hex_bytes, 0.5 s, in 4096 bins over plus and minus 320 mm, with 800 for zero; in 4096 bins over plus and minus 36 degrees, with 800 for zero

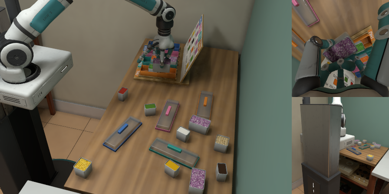R 95 792 1233, 0 100 0, 11 0 99, 49, tips 0 -37 147, 110 -36 130, 17 24 147, -17 25 147, 20 7 94. Base. Camera 954, 1 64 77, 100 -2 0

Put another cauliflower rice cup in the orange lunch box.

7729FA8AE8137F78ADC8A800800800800800800800800800800800800800800800800800800
